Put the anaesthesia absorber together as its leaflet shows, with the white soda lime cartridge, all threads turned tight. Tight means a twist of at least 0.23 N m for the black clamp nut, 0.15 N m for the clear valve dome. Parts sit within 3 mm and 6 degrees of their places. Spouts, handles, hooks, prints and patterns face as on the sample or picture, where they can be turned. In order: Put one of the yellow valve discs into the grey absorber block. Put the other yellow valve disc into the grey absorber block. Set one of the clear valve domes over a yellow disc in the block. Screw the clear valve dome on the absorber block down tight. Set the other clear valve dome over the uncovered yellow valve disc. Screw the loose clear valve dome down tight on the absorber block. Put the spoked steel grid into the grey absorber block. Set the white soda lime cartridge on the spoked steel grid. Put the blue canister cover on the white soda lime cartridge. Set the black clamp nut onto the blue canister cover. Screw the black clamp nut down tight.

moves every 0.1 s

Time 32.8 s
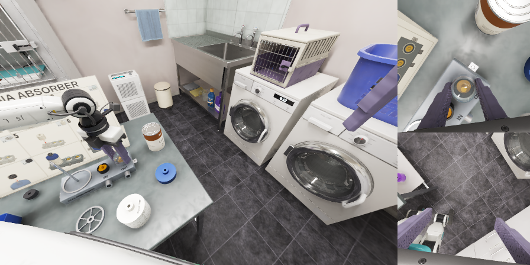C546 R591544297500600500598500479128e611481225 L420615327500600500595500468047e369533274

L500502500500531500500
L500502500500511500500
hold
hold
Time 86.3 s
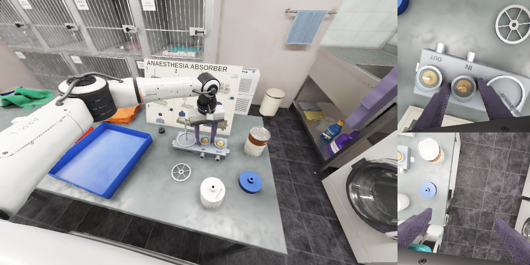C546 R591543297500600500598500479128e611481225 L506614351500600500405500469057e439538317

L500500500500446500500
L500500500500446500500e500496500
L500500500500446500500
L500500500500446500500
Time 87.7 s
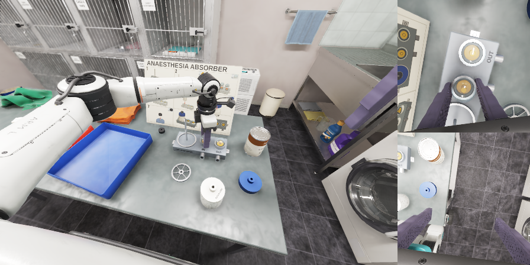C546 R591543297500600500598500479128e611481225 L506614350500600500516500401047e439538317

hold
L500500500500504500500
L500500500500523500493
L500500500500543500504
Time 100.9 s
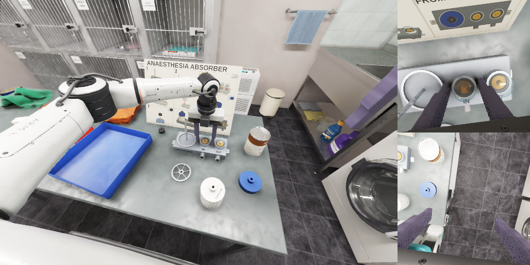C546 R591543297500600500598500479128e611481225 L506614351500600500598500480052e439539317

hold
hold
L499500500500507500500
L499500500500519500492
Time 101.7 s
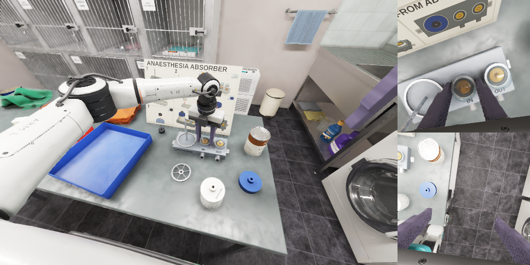C546 R591543297500600500598500479128e611481225 L506614350500600500591500459047e439539317

hold
L499500500500513500500
L499500500500524500500
L499500500500517500500
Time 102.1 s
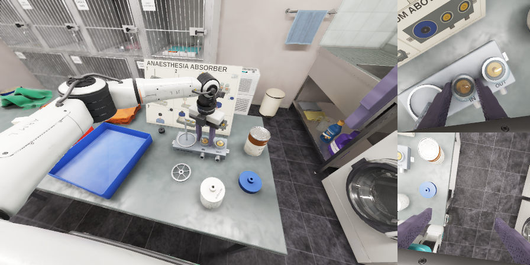C546 R591543297500600500598500479128e611481225 L506614350500600500583500444047e438539317

hold
L500500501501504501504
hold
hold
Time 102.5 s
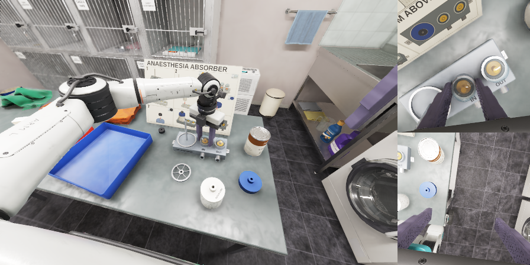C546 R591543297500600500598500479128e611481225 L506614351500600500580500440047e439539317

L499500500500502500500
hold
hold
L499500500500502500514
hold
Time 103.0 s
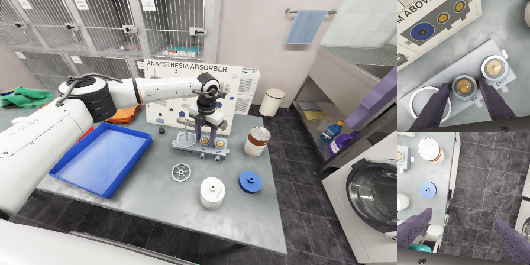C546 R591543297500600500598500479128e611481225 L506614351500600500579500439061e439539317

hold
L501500500500500500500
hold
hold
hold
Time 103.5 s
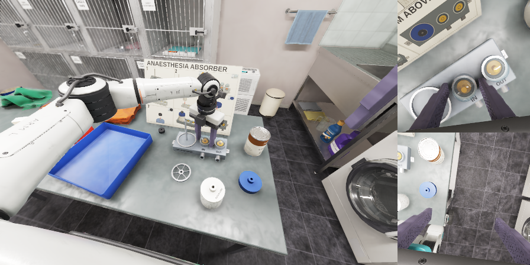C546 R591543297500600500598500479128e611481225 L506614351500600500579500439061e439539317

L500490500
L499479499500500500540e497485501
L495472494500500500540
L490472486500500500540
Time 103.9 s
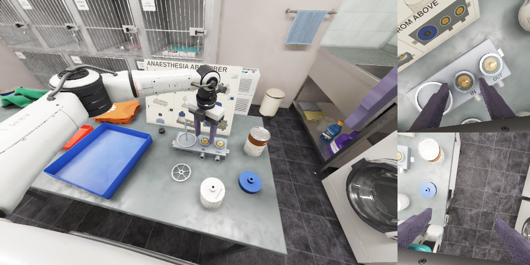C546 R591543297500600500598500479128e611481225 L505606350500600501579500439061e437534317

L481485474498499501540
L472501464495497502533
L467511458489492505500
L467515456483487508500
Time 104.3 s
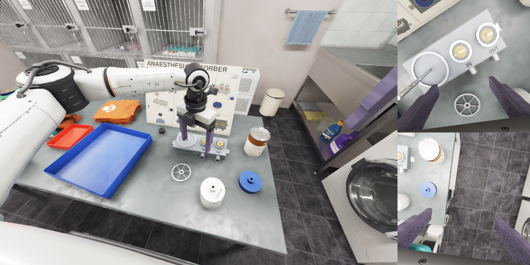C546 R591543297500600500598500479128e611481225 L494604335497600493583499444102e425533316

L469517457482486510500
L472517461483488510500
L480515473488491507500
L489511484493495505500
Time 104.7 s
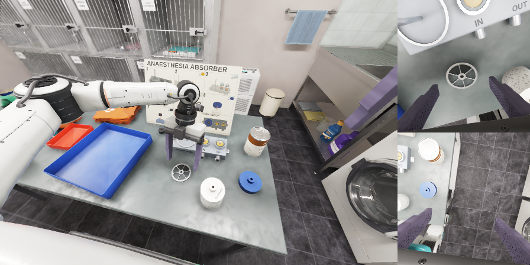C546 R591543297500600500598500479128e611481225 L482611319488594469592499461102e420538315

L494507492496498503500
L498504497
L499501499
hold
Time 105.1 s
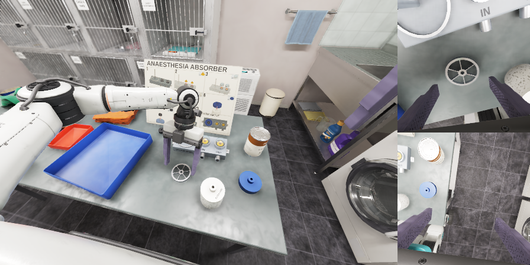C546 R591543297500600500598500479128e611481225 L481613317486593466593500462102e420540315

L500500500
hold
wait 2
L500501500500491500500
L501504500500482500500
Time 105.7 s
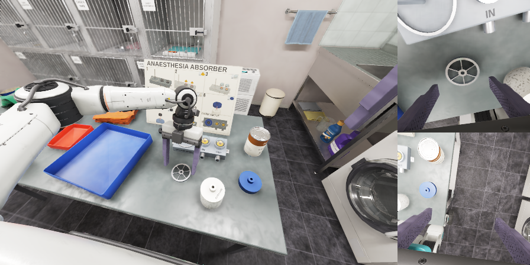C546 R591543297500600500598500479128e611481225 L480613317489593465596500471102e419540314

L501512499500482500500
L501519499499487500500
L500521500499493500500
L500518501500497500468e501504500
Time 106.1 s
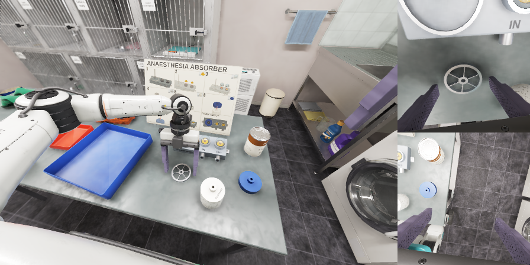C546 R591543297500600500598500479128e611481225 L481621316495592462599500488102e416544313

L500510500e500499500
hold
hold
hold
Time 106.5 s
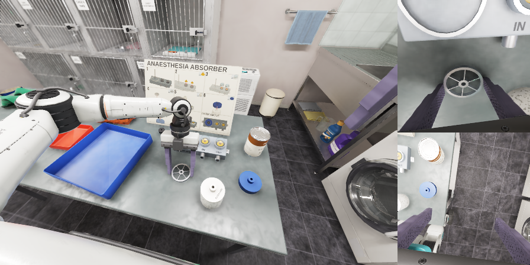C546 R591543297500600500598500479128e611481225 L481623316496593463599500488077e416544313

hold
hold
hold
L500488500500500500493
L500475501
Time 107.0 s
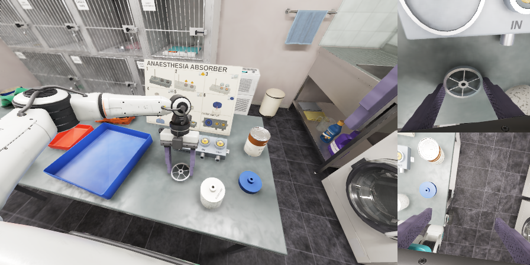C546 R591543297500600500598500479128e611481225 L481619316496593463599500488077e416543313

L501462505501495500500
L502453509501489500500
L503449517501485500500
L504451524500483500500
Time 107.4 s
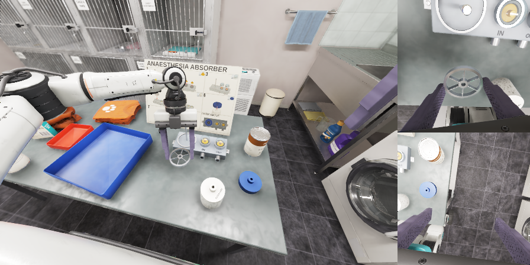C546 R591543297500600500598500479128e611481225 L482599322502593464600500506077e413535313

L504455530500482500500
L504458534500481500500
L505461538500481500500
L505465541500482500500
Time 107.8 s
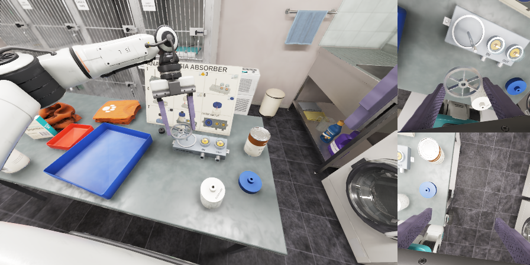C546 R591543297500600500598500479128e611481225 L484580338513593466594500535077e417527314

L505474544500484500500
L505484543500486500500
L503499529500491500500
L501511513500496500500
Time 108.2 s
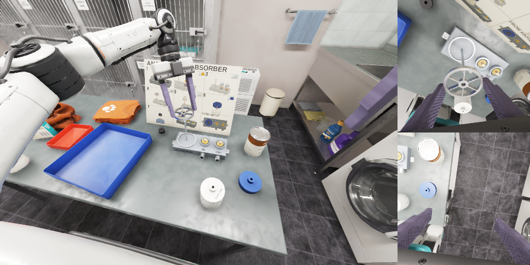C546 R591544297500600500598500479128e611481225 L485576353519593467586500551077e428524316

L500513505
L500507502
hold
L500501500
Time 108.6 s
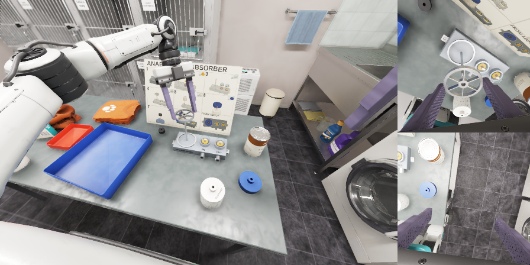C546 R591543297500600500598500479128e611481225 L485578354519593468586500551077e428526316

hold
hold
L501506500
L501511500
L500511500e497502499
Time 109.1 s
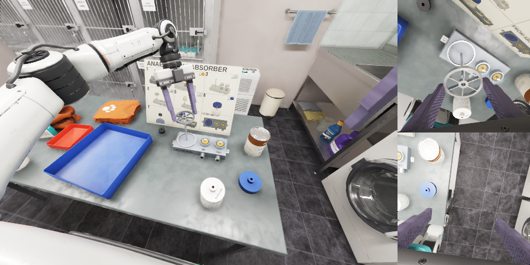C546 R591543297500600500598500479128e611481225 L486580354519593468586500551077e428527316

L500508500501499499500
hold
L500501500500500500500
hold
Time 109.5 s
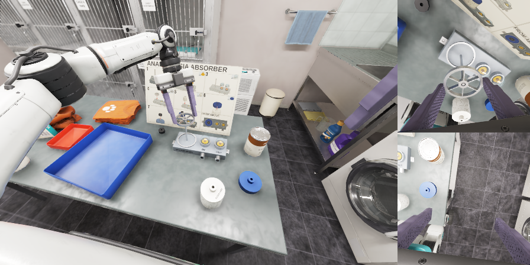C546 R591544297500600500598500479128e611481225 L486583354520593468586499551077e427527316

hold
L499509500
L499520500
L500529500
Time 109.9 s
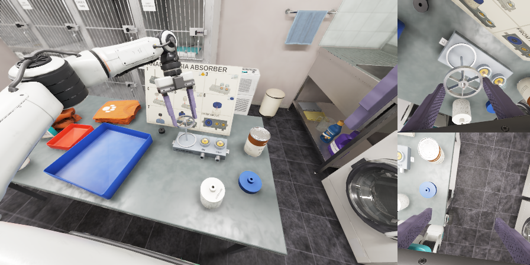C546 R591544297500600500598500479128e611481225 L486588354519593468586500551077e427529316

L500533500
L500535500
L500534500
L500532500
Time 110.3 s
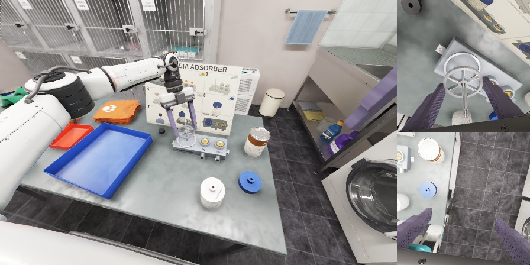C546 R591544297500600500598500479128e611481225 L486603354519593468586500551077e426537316

L501529500
L501522500
L500514500
hold
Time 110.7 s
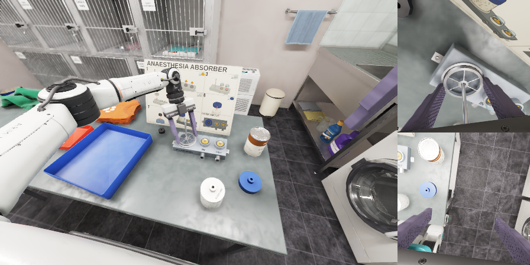C546 R591544297500600500598500479128e611481225 L486613354519593468586500551077e427542316

L499501500
hold
hold
L500501500500500500514
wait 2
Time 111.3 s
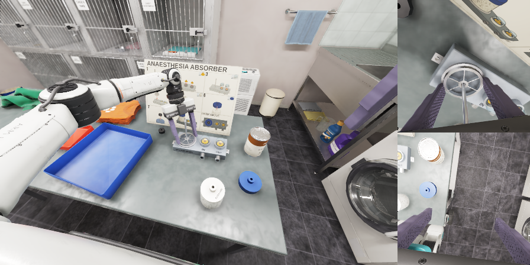C546 R591544297500600500598500479128e611481225 L486613354519593468586500551080e428542316

hold
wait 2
L500500500
hold
hold
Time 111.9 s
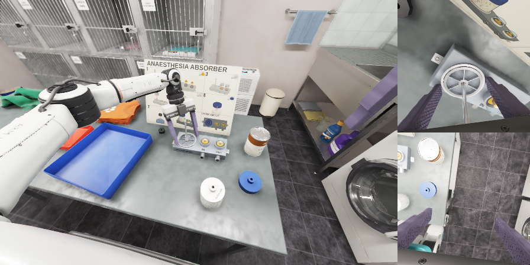C546 R591544297500600500598500479128e611481225 L486614354519593468586500551091e427542316

L497488504
L496476507500500500516
L498468503
L502466493
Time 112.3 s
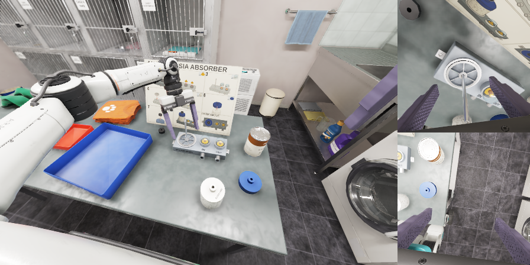C546 R591544297500600500598500479128e611481225 L485603355519593468586500551107e427538316

Re500500499 L510473474e483484497
L518484457500499500500e478489496
L521491449500494503500e480491495
L522494448502487507500
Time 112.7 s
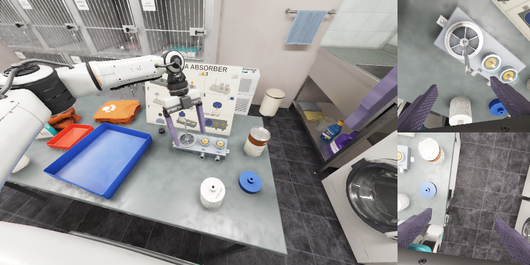C546 R591543297500600500598500479128e611481225 L491596339519594470584501555107e419532315

L522496449504479510500
L522497450505473512500
L522498450506469513500
L521500450508467512500
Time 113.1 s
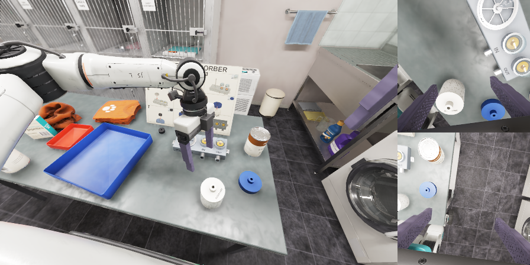C546 R591543297500600500598500479128e611481225 L502595314509599487550507586107e420524314

L521501451508468510500
L520502455507472508500e540476500
L514503467505480505500
L508504479503488502500
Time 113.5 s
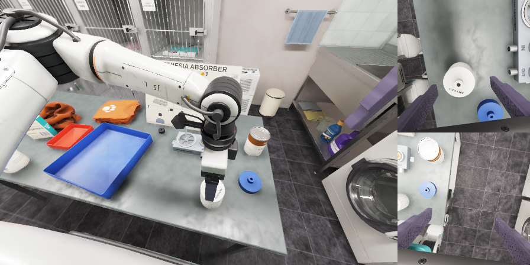C546 R591543297500600500598500479128e611481225 L509596297500600499516501599107e436514314

L504504488501494501500
L503502494
L502500498500499500500
hold
